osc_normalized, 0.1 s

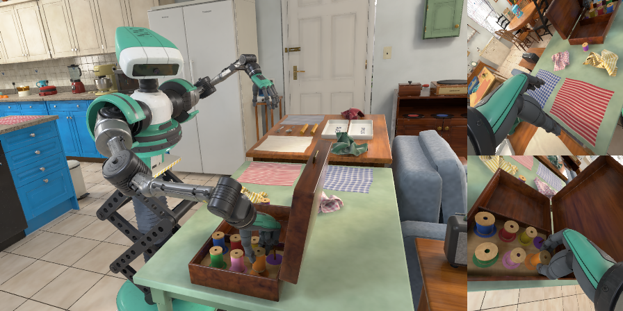R 595 -416 92, 0 0 -100, 37 93 0, 25, tips 14 26 125, 24 66 125, 6 66 126, -10 43 56, -22 42 51. L 399 336 304, 0 0 -100, -82 57 0, 96, tips 15 12 123, 21 -106 124, 4 -106 125, -13 -107 122, -28 -104 102. Base. Camera 815 -1042 564, -37 87 -32, 93 36 -9

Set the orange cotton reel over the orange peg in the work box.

[0.000, 0.000, -0.014, 0.000, 0.000, 0.000, 0.79, 0.000, 0.000, 0.000, 0.000, 0.000, 0.000, 0.000, 0.000, 0.000, 0.000, 0.000, 0.000, 0.000, 0.000, 0.000, 0.000, 0.000, 0.000, 0.000, 0.000, 0.000, -1.00, 0.000, 0.000, 0.000, 0.000, 0.000, 0.000, 0.000, 0.000, 0.000, 0.000, 0.000, 0.000, 0.000, 0.000, 0.000, 0.000, 0.000, 0.000]
